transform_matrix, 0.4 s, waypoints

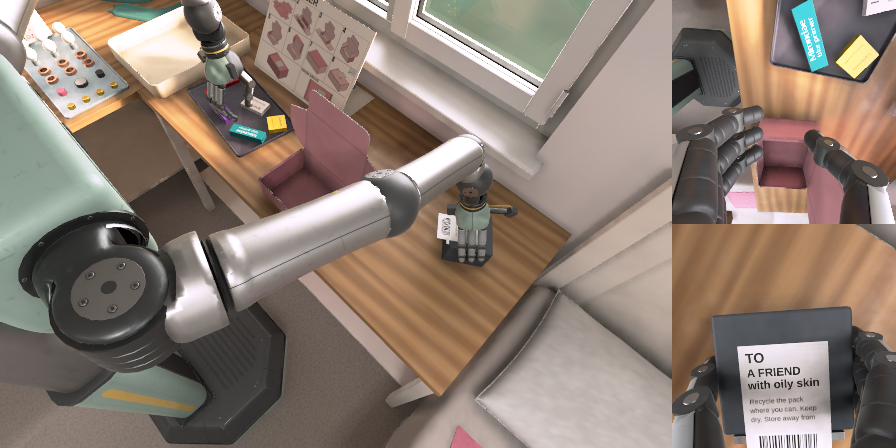R 734 -401 842, 18 -25 -95, -82 -58 0, 123, tips 0 -71 146, 23 66 147, 0 70 148, -23 72 147. L 494 237 984, 0 -21 -98, 100 -1 0, 41, tips 0 30 145, 23 -28 146, 0 -29 147, -23 -28 147. Base. Camera 147 -462 1696, 36 33 -87, 72 -69 3
right matrix: 0.550 -0.816 0.177 0.734 -0.776 -0.578 -0.254 -0.401 0.309 0.003 -0.951 0.842; gripper: 0.123; thumb: 0.000 -0.071 0.146; index: 0.023 0.066 0.147; middle: 0.000 0.070 0.148; ring: -0.023 0.072 0.147
left matrix: 0.015 1.000 0.001 0.494 0.978 -0.015 -0.208 0.237 -0.208 0.005 -0.978 0.984; gripper: 0.041; thumb: 0.000 0.030 0.145; index: 0.023 -0.028 0.146; middle: 0.000 -0.029 0.147; ring: -0.023 -0.028 0.147
base: 0.000 0.000 0.000

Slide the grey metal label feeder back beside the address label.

right matrix: 0.666 -0.716 0.212 0.723 -0.680 -0.698 -0.222 -0.415 0.307 0.004 -0.952 0.842; gripper: 0.108; thumb: 0.000 -0.055 0.151; index: 0.023 0.054 0.149; middle: 0.000 0.064 0.150; ring: -0.023 0.064 0.150
left matrix: 0.016 1.000 0.002 0.494 0.978 -0.015 -0.207 0.237 -0.207 0.005 -0.978 0.984; ring: -0.023 -0.029 0.147
base: 0.000 0.000 0.001
